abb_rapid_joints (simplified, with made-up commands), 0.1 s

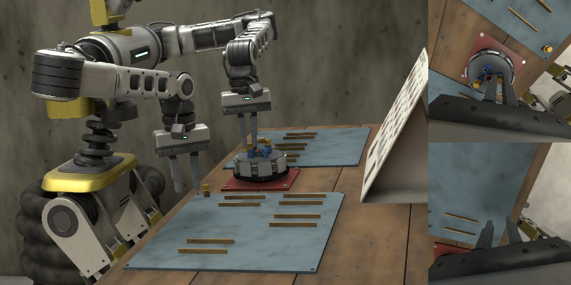R joints 106 70 -119 140 -98 76 -51, 284 -241 62, 0 0 -100, -86 -51 0, 28. L joints 94 14 -97 104 -87 84 -161, 364 -13 97, 0 0 -100, -94 -33 0, 12. Torso joints 390. Base. Camera 801 -1585 471, -31 93 -22, 95 29 -10
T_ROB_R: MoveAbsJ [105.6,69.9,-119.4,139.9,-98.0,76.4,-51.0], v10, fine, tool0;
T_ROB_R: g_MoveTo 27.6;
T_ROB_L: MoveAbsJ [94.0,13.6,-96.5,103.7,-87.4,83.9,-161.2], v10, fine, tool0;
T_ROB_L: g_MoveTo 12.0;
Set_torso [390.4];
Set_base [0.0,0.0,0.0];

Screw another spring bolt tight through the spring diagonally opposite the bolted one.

T_ROB_L: MoveAbsJ [94.0,13.5,-96.5,103.4,-87.3,83.9,-161.3], v20, fine, tool0;
T_ROB_L: g_MoveTo 22.0;
Set_base [-0.1,0.0,0.0];
